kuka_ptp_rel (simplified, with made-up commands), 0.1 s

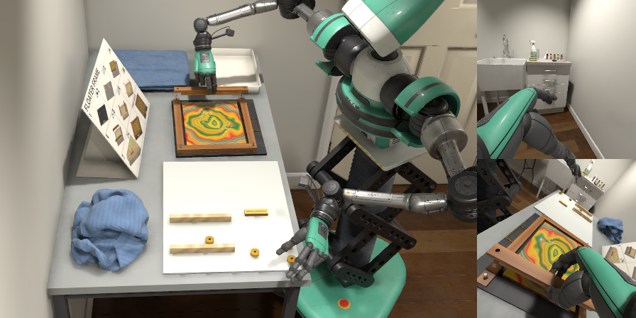R joints 76 98 -86 84 134 -78 -92, 340 -511 93, -10 4 -99, 35 94 0, 19, tips 15 29 124, 25 62 126, 7 63 125, -10 42 56, -22 42 51. L joints 88 74 -104 123 4 -82 153, 550 354 152, 74 -1 -67, -28 -91 -30, 96, tips 15 12 123, 24 -106 124, 6 -106 126, -10 -40 67, -21 -39 59. Torso joints 236. Base. Camera 1194 1163 1300, -40 -67 -63, -88 46 7

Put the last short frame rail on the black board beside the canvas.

R: PTP_REL {A1 -0.66, A2 -0.55, A3 -0.75, A4 -2.27, A5 0.74, A6 -0.22, A7 -2.23}
R: GRIP(4.3)
L: PTP_REL {A1 0.01, A2 0.05, A3 0.00, A4 0.05, A5 -0.02, A6 -0.01, A7 0.01}
L: GRIP(95.6)
